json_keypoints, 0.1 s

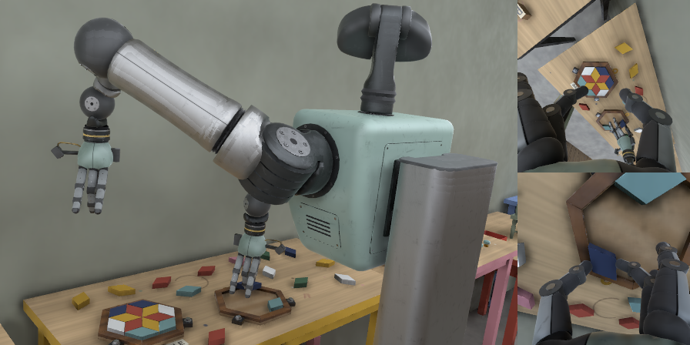R 483 -112 44, 1 0 -100, -50 86 -1, 34, tips 0 -27 145, 23 81 144, 0 25 146, -23 81 144. L 582 319 303, 0 0 -100, 83 -55 0, 47, tips 0 34 145, 23 -103 129, 0 -31 147, -23 -103 129. Base. Camera -505 818 646, 72 -67 -20, -67 -74 10
{"right": {"points": [482.1, -111.9, 164.2, 496.4, -135.7, 44.4, 469.0, -88.8, 44.1], "thumb": [0.0, -26.8, 144.6], "index": [23.0, 81.2, 144.1], "middle": [0.0, 25.3, 146.0], "ring": [-23.0, 80.6, 143.9]}, "left": {"points": [582.5, 319.5, 422.5, 609.9, 300.9, 302.4, 553.9, 337.8, 302.6], "thumb": [0.0, 33.6, 145.0], "index": [23.0, -103.2, 128.6], "middle": [0.0, -31.2, 146.9], "ring": [-23.0, -103.2, 128.6]}, "base": [0.0, 0.0, 0.000]}

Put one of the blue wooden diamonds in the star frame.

{"right": {"points": [482.7, -111.9, 159.5, 493.4, -129.4, 39.7, 473.4, -95.3, 39.4], "thumb": [0.0, -21.1, 143.0], "index": [23.0, 80.9, 144.3], "middle": [0.0, 16.6, 143.4], "ring": [-23.0, 78.0, 144.8]}, "left": {"points": [582.5, 319.4, 422.6, 609.8, 301.0, 302.5, 554.1, 337.8, 302.7], "thumb": [0.0, 33.4, 145.1], "index": [23.0, -103.3, 129.0], "middle": [0.0, -31.1, 147.0], "ring": [-23.0, -103.3, 129.0]}, "base": [0.0, -0.1, 0.000]}
